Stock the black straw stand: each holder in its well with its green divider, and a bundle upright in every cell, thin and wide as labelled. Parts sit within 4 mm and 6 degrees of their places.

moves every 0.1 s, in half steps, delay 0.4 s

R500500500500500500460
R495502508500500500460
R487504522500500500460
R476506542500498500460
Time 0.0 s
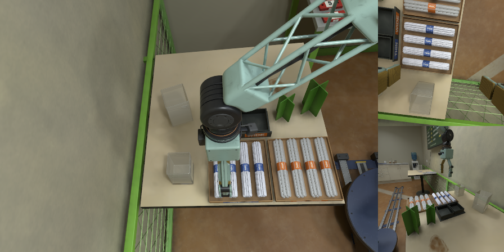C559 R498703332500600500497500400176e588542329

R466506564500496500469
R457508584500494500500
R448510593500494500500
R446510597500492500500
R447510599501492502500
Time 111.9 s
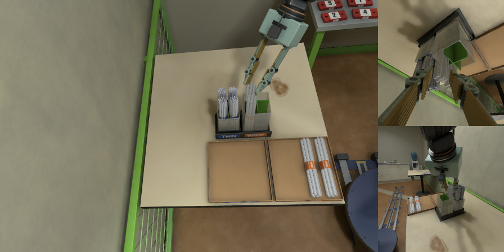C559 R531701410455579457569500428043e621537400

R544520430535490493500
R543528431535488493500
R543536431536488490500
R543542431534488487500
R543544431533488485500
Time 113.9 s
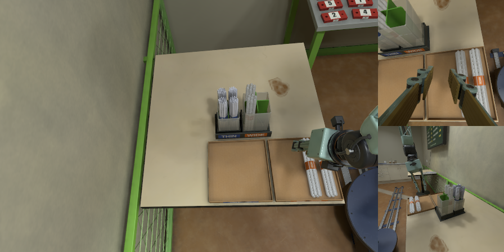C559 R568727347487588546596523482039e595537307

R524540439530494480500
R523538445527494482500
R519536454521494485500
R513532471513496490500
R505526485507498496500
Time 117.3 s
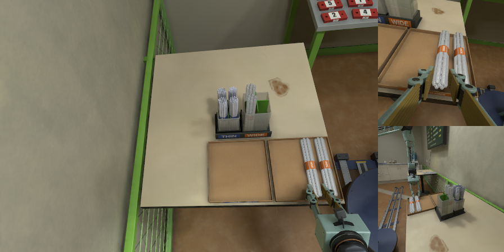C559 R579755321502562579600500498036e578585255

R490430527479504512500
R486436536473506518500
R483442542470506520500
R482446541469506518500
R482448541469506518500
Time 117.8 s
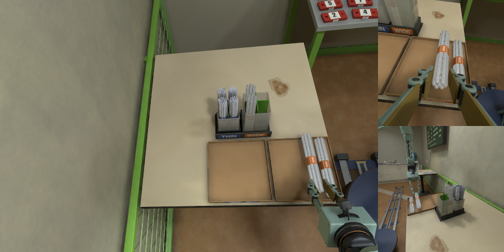C559 R578741324499568573600505496036e584565265

R480448540471508517500
R481446539471508517500
R481446539469508518500
R481444539469508518500
R480442537468508517500
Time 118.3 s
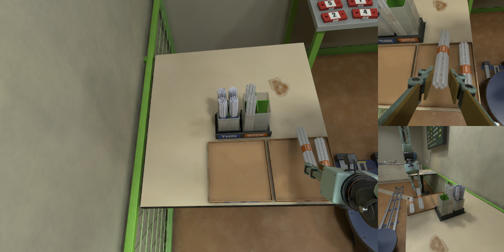C559 R573726335489585551597520487036e598537296

R477440537467510515500
R479436538467510515500
R479434538467510515500
R479434538467512515500
R478430541468512512500
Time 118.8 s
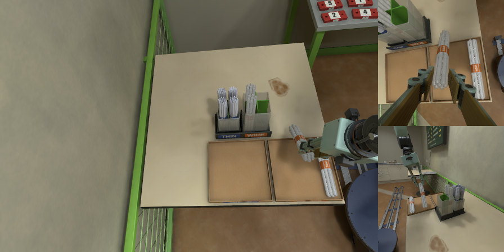C559 R568711345478594525591529471036e618518324

R476428542468512512500
R474426543468512512500
R471426545467512510500
R467424550467512510500
R464422556466512509500
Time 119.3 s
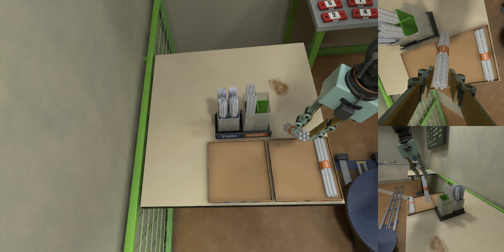C559 R562693356468595499584528453036e639507344

R463426566466512509500
R463434575468510505500
R461444583472510503500
R459456587475510501500
R459474587479508501500
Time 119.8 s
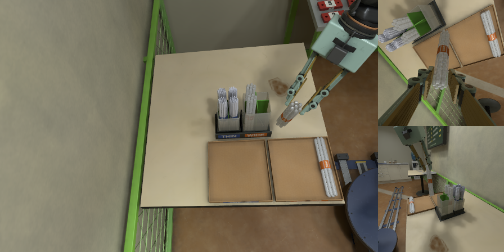C559 R555673370459588474576516437036e651505357

R464488580483508503500
R471502557489506504500
R480512533496504505500
R487512513499504503500
hold
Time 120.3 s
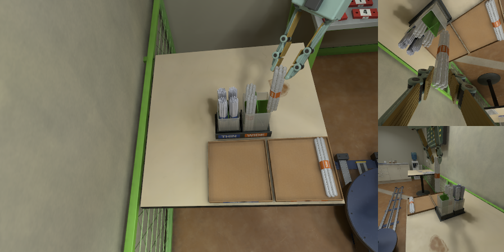C559 R546662393458581459571500429036e647511375

hold
hold
R500502500501500502500
hold
R498506501
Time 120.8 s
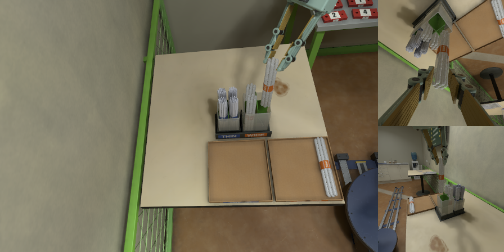C559 R543664397456579457569500428036e644514379

R497514499
R496526500
R497532502
R499542503
R501554502
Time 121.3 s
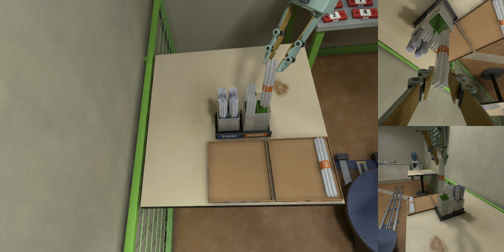C559 R543665397455579458569500428036e644514380

R500572500
R500588500500500500500
R502596499
R501600502500500500500
R502590499
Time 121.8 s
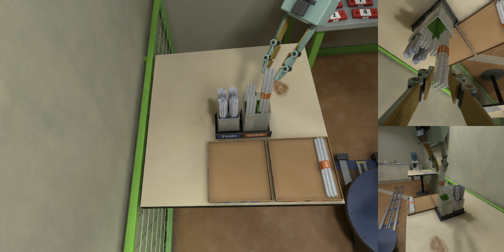C559 R543679398455579457569500428036e637520386

R500574500
R502554499
R503538501
R500524500
R500510500
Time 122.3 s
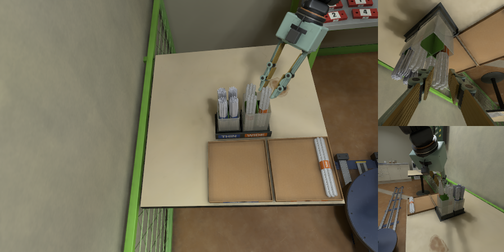C559 R543703397455578456570499428036e624534397

hold
hold
hold
hold
R500500500500500500507
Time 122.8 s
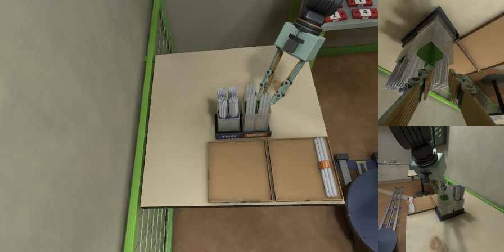C559 R543709397455578457569500428036e621537400

hold
hold
hold
hold
hold
hold
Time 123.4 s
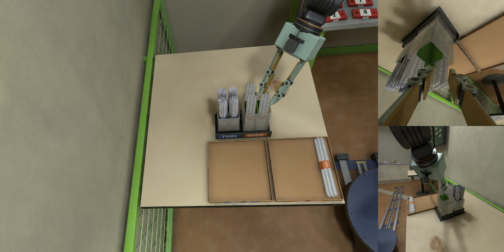C559 R543709398455578457569500428043e621537400

hold
hold
hold
hold
hold
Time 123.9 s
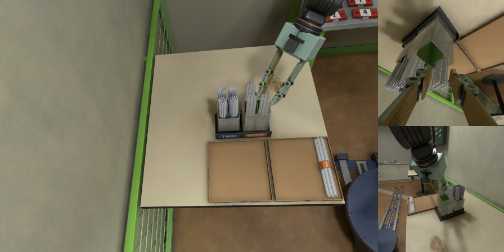C559 R543709397455578457569500428043e621537400

hold
hold
hold
R507488508
R515474514
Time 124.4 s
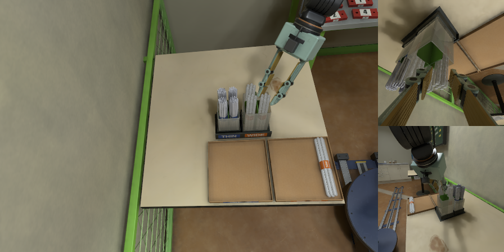C559 R543709397455578457569500428043e621537400

R526458520502500499500
R533454520503500498496
R547466500514496496500
R557484475525492495500
R554504450532490491500
